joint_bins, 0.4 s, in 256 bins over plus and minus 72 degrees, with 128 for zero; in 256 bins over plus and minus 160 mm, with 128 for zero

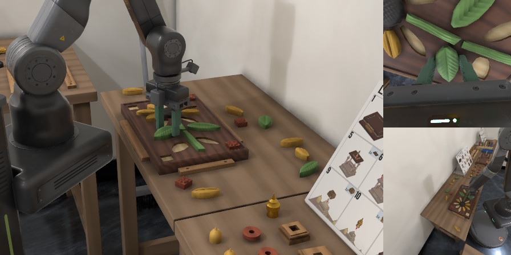R joints 33 36 122 -1 22 -20, 278 -219 44, -1 0 -100, -20 -98 0, 45. Torso joints 424. Camera -822 -928 679, 78 45 -44, 50 -86 0

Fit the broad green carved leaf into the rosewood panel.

128 129 128 128 127 128 90 128
